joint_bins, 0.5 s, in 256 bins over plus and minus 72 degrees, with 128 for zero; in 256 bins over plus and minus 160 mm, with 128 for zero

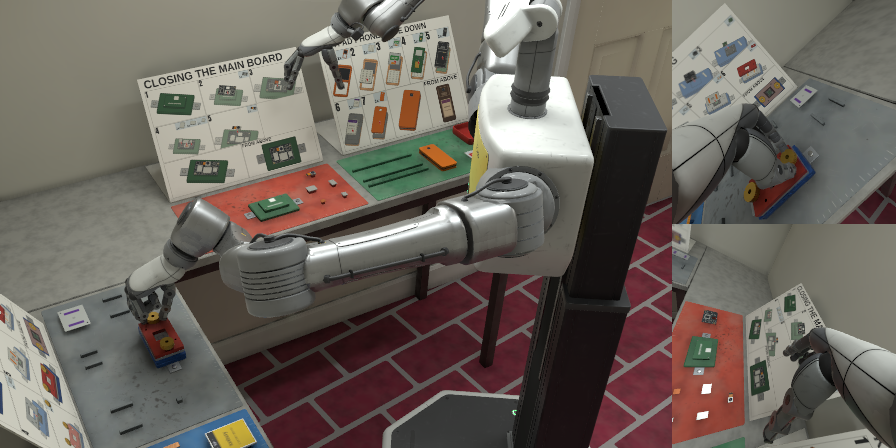R joints 9 135 -30 134 77 -19 56, 483 -474 241, 0 0 -100, 100 0 0, 104, tips 9 -10 133, 25 112 135, 7 113 135, -11 113 131. L joints 81 47 -97 101 47 -72 110, 725 169 48, 0 1 -100, -91 -41 0, 9, tips 16 -33 134, 16 -68 135, 7 -48 68, -11 -46 61. Torso joints 667. Base. Camera 278 1295 1096, 7 -81 -58, -100 -9 1

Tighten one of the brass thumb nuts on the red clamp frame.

128 128 128 128 127 128 128 255 128 128 128 128 128 128 128 128 128 128 128 128 127 137 125 130 122 161 93 0 128 128 128 128 128 128 128 128 128 128 128 128 129 128 128 128
